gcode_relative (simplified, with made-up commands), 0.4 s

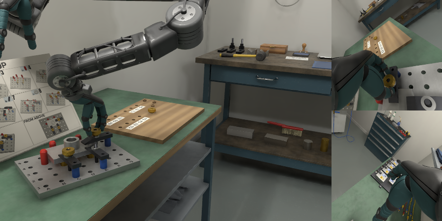R 635 -48 371, 0 0 -100, 100 0 0, 96, tips 15 -12 123, 21 106 124, 4 106 125, -13 107 122. L 337 -31 84, 0 1 -100, 98 -21 0, 33, tips 16 -23 124, 23 -73 125, 6 -70 125, -10 -42 57. Base. Camera 1220 391 471, -92 -21 -32, -22 97 1

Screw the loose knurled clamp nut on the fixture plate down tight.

T2 G91 G1 X0.4 Y0.3 Z-0.4 A-0.3 B-0.6 C47.9 S36.6
T2 M100 (thumb) 0.0 2.2 0.8
T2 M100 (index) 0.0 1.7 0.4
T2 M100 (middle) 0.0 -1.4 0.2
T2 M100 (ring) 0.0 2.1 7.5
